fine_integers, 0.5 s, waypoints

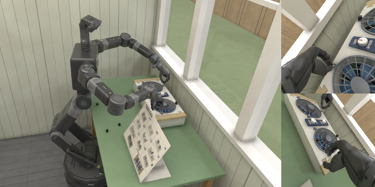R 484 -202 963, 0 0 -100, 71 70 0, 29, tips 15 25 124, 23 69 125, 6 69 126, -10 40 66, -21 40 59. L 622 199 950, 0 0 -100, -94 33 0, 9, tips 15 -35 124, 23 -59 125, 5 -60 125, -10 -43 56, -22 -42 50. Base. Camera 168 -1621 2006, 12 83 -54, 99 -10 6
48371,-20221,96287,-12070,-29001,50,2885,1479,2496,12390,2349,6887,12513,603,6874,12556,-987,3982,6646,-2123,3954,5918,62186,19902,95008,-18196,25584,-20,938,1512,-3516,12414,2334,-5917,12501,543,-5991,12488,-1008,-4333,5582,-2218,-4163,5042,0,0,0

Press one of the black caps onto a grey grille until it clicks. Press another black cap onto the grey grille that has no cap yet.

48385,-20227,96276,-12070,-28998,52,2873,1467,2511,12389,2336,6934,12514,605,6868,12559,-992,3974,6647,-2097,3957,5900,62207,19886,93168,-18188,25574,-21,0,1672,-4884,11978,2253,-5219,12295,542,-5334,12206,-1031,-4275,5562,-2166,-4163,5085,7,-14,-1
